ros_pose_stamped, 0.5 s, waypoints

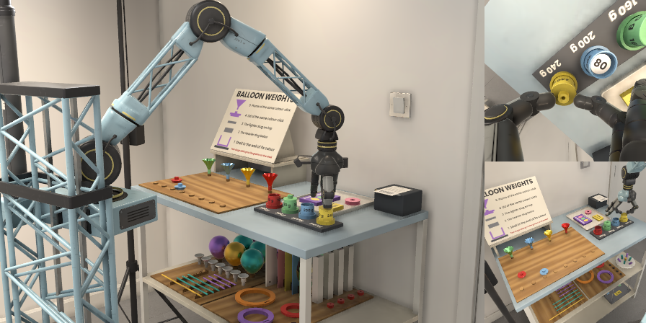R 580 -454 72, 0 0 -100, 83 55 0, 27, tips 0 -27 158, 30 116 164, 0 23 161, -30 116 164. Camera -1037 -1295 584, 79 57 -20, 58 -81 -1
pose: {position: {x: 0.5796, y: -0.4537, z: 0.0716}, orientation: {x: 0.474, y: 0.881, z: 0.001, w: 0.000}}
gripper: {position: 0.0267}
thumb: {thumb_x: 0.0000, thumb_y: -0.0269, thumb_z: 0.1577}
index: {index_x: 0.0303, index_y: 0.1165, index_z: 0.1641}
middle: {middle_x: 0.0000, middle_y: 0.0230, middle_z: 0.1606}
ring: {ring_x: -0.0303, ring_y: 0.1162, ring_z: 0.1638}

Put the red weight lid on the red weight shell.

pose: {position: {x: 0.5838, y: -0.4357, z: 0.0882}, orientation: {x: 0.474, y: 0.880, z: 0.000, w: 0.000}}
gripper: {position: 0.0255}
thumb: {thumb_x: 0.0000, thumb_y: -0.0254, thumb_z: 0.1577}
index: {index_x: 0.0303, index_y: 0.1249, index_z: 0.1573}
middle: {middle_x: 0.0000, middle_y: 0.0237, middle_z: 0.1606}
ring: {ring_x: -0.0303, ring_y: 0.1248, ring_z: 0.1573}
